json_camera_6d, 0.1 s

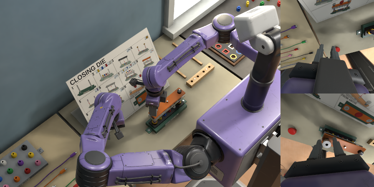R 57 61 1632, 3 58 81, 24 -79 56, 36. L -106 157 1568, 3 58 81, 97 -21 12, 26. Base. Camera 1496, -2 -58 -81
{"right": {"position": [0.057, 0.061, 1.632], "rotation": [-0.971, -0.181, 0.160, 0.240, -0.795, 0.558], "gripper": 0.036}, "left": {"position": [-0.106, 0.157, 1.568], "rotation": [-0.237, -0.787, 0.570, 0.971, -0.207, 0.118], "gripper": 0.026}, "base": [0.000, 0.000, 0.000]}

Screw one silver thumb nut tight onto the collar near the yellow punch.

{"right": {"position": [0.058, 0.061, 1.632], "rotation": [-0.970, -0.182, 0.160, 0.241, -0.794, 0.557], "gripper": 0.000}, "left": {"position": [-0.106, 0.157, 1.568], "rotation": [-0.237, -0.787, 0.570, 0.971, -0.207, 0.118], "gripper": 0.026}, "base": [0.000, 0.000, 0.000]}
